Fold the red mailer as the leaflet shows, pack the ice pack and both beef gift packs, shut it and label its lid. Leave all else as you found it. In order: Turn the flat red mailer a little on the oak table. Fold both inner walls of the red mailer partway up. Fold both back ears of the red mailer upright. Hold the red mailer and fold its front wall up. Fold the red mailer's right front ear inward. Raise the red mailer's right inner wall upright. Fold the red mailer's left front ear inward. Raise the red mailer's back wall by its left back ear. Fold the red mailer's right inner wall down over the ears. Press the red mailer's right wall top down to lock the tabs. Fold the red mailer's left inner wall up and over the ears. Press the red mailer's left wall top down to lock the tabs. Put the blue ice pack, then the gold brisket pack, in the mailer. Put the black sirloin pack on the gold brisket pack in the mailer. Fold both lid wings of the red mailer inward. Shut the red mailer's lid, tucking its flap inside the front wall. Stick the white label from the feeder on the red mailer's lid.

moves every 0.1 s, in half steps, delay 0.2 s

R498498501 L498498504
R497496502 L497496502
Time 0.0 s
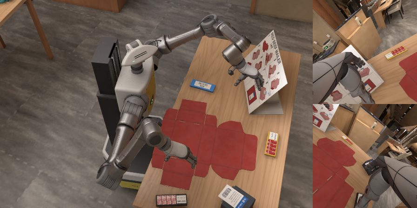C551 R512842447500600500598500481104t509490633i525612635m507613635r489613631e430856436 L607843553500600500402500519104t509510633i525388635m506387635r489387631e566811642

R498490504e500492500 L498492501e502494496
R498484504e500484500 L498484501e502488496
R500478503e500478500 L498478504e500480497
R498470501e500472500 L498472504e500474497
R497462502e500464500 L500462503e500468497
R498458504e500460500 L498458501e501462494
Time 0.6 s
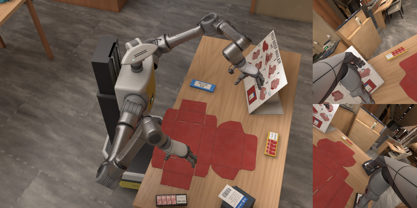C551 R513840447500600500598500481104t509490633i525612635m507613635r489613631e430853436 L607840553500600500402500519104t509510633i525388635m506387635r489387631e566808642

R500452503e502454499 L497452502e499458496
R498446501e503450500 L497446502e499456496
R497446502e503450500 L498446504e499456496
R498452504e500456500 L500454503e499458496
R498458504e500460500 L500460503e500462497
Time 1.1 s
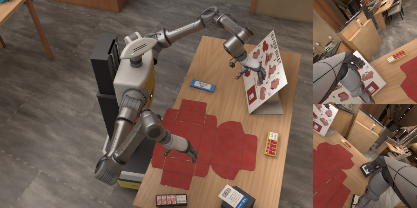C551 R513828447500600500598500481104t509490633i525612635m507613635r489613631e430842436 L607828553500600500402500519104t509510633i525388635m506387635r489387631e566797641

R500460503e500460500 L498460501e502462496
R498454501e500456500 L497454502e502460496
R497452502e500456500 L497454502e500458497
R498454504e500456500 L498454504e500458497
R498458504e500458500 L498458504e500460497
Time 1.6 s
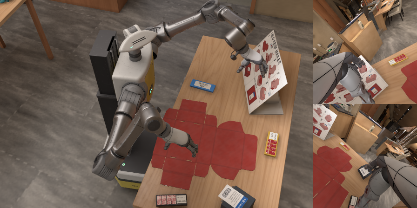C551 R513816447500600500598500481104t509490633i525612635m507613635r489613631e430830436 L607816553500600500402500519104t509510633i525388635m506387635r489387631e566786641

R500456503e500458500 L500456503e499460496
R498460501e500462500 L498460501e502464496
R497458502e500460500 L497458502e502462496
R497454502e500456500 L498454504e500458497
R498454504e500454500 L498454504e500458497
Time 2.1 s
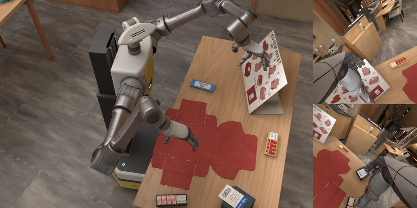C551 R513804447500600500598500481104t509490633i525612635m507613635r489613631e431819436 L607804553500600500402500519104t509510633i525388635m506387635r489387631e566774641

R498454504e500454500 L498454504e499458496
R498460504e500460500 L498462501e502464496
R500458503e500458500 L498458501e502462496
R498454501e500456500 L497454502e500458497
R497450502e500454500 L498452504e499456496
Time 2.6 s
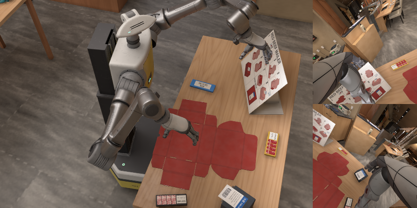C551 R512793447500600500598500481104t509490633i525612635m507613635r489613631e430807436 L607793553500600500402500519104t509510633i525388635m506387635r489387631e566763641

R496454505e500458500 L498456504e500460497
R498456504e500458500 L498456504e502460496
R500456503e500456500 L498456504e502458496
R500452503e500452500 L497452502e499456496
R497456502e500458500 L497456502e501460494
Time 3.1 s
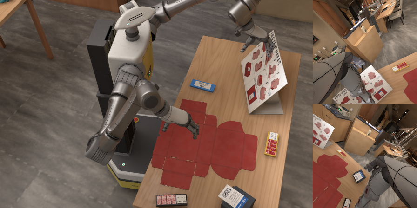C551 R512781447500600500598500481104t509490633i525612635m507613635r489613631e430795436 L607781553500600500402500519104t509510633i525388635m506387635r489387631e566751641

R497456502e500458500 L498456504e501462494
R498456504e500458500 L498458504e501462494
R498458504e500460500 L498460504e501462494
R498458504e500460500 L498460504e501462494
R498460504e500460500 L497458502e501462494
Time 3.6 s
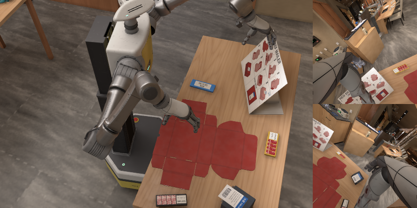C551 R513769447500600500598500481104t509490633i525612635m507613635r489613631e430783436 L607769553500600500402500519104t509510633i525388635m506387635r489387631e566739641

R497458502e500460500 L497458502e501462494
R497458502e500460500 L497460502e502462496
R498458504e500460500 L498460504e502462496
R498460504e500460500 L500460503e502462496
R498466504e497464500 L498466504e503464498
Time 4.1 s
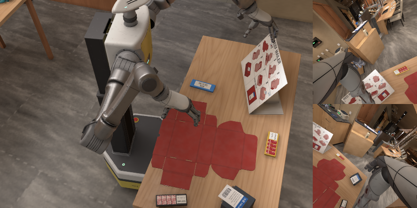C551 R512758447500600500598500481104t509490633i525612635m507613635r489613631e430773436 L607759553500600500402500519104t509510633i525388635m506387635r489387631e566728642

R498472504e497472500 L498474504e503472498
R497480502e500480500 L498480504e502482496
R497486502e500488500 L498486504e499490496
hold
hold
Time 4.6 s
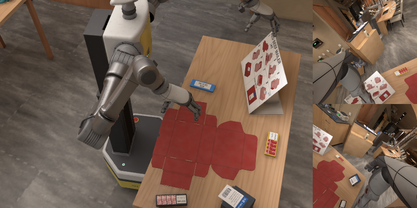C551 R512751447500600500598500481104t509490633i525612635m507613635r489613631e430765436 L607751553500600500402500519104t509510633i525388635m506387635r489387631e566720642

hold
hold
B498497495
B492489484
B484479468
R487500492 L486494490 B477469453
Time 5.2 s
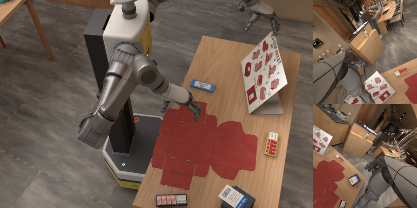C551 R512750447500600500598500481104t509490633i525612635m507613635r489613631e429764436 L607750552500600500402500519104t509510633i525388635m506387635r489387631e566719641

B471462442
B467458435
B465456431
B466456431
B468460436
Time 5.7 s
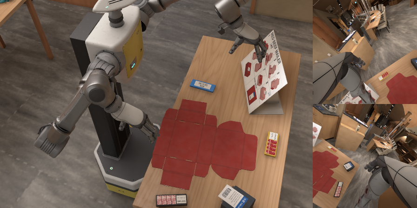C551 R467750423500600500593500463104t509490633i525612635m507613635r489613631e384765428 L579750509500600500407500537104t509510633i525388635m506387635r489387631e556718605

B473466446
B480473458
B487482472
hold
hold
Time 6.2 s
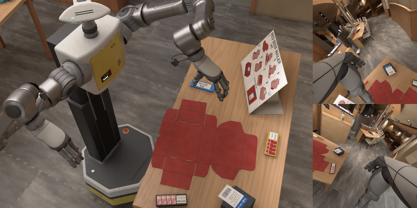C551 R409750407501600500583500444104t509490633i525612635m507613635r489613631e330764430 L537750467501600500417500556104t509510633i525388635m506387635r489387631e537719566

hold
hold
hold
hold
hold
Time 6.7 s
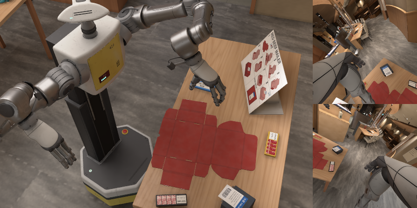C551 R407750407499600500582500442104t509490633i525612635m507613635r489613631e326764431 L537751464499600500418500558104t509510633i525388635m506387635r489387631e535719562

hold
hold
hold
hold
Lt500504499i500495498m500498499
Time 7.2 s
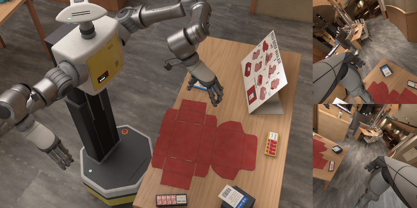C551 R405750407500600500582500442104t509490633i525612635m507613635r489613631e325764431 L534750464500600500418500558104t509510633i525388635m506387635r489387631e535719562

Lt498513494i500486493m500489494r500494497
Lt498522488i500475483m500480487r500486492
Lt498523485i500474479m500474481r500479485
Li500484484m500484486r500480484
Lt499508493i500493491m500492492r500488489
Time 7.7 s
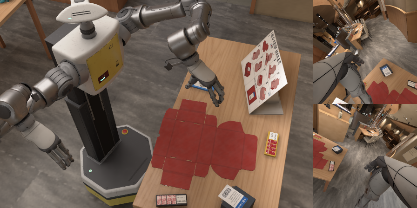C551 R405750406500600500582500442104t509490633i525612635m507613635r489613631e325764431 L534750463500600500418500558104t507523627i525374629m507376629r489380628e534719562

L498498504m500496496r500493493
Lm500497497r500495495
hold
L494502502500500503500
L485512496495502511500
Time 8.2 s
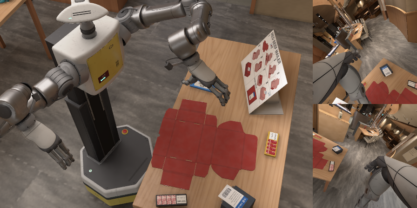C551 R405750407500600500582500442104t509490633i525612635m507613635r489613631e325764431 L534750464500600500418500558104t506539615i525358612m507358613r488359610e534719562

L470524489488502521500e510522497
L453532482483502534500e516530501
L433538479479502547500e521542502
L415538477475500562500e527556503
L403530478474494577500e530568503
